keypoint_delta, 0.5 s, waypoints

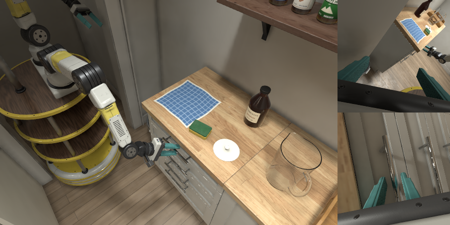R 12 985 607, 82 50 27, -41 85 -33, 34. L -466 655 1295, 69 57 -45, -26 -38 -89, 110. Camera 1018, -2 75 66, 100 2 0

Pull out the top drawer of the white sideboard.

R499500499487529489515471512 L500500500500500500500500500
